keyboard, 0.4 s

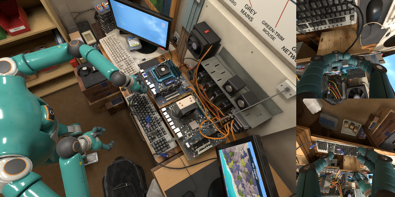R -186 766 142, 31 90 31, -72 1 69, 58, tips 0 -38 146, 12 37 147, -12 37 147. L -9 820 458, 50 81 31, -33 -15 93, 0, tips 0 10 130, 12 2 126, -12 -15 134. Base. Camera 1776, 2 91 42, 100 -2 0

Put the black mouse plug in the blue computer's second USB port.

L> d9 w5 thumb 0 -5 -6 index 0 5 -4 middle 0 5 -5
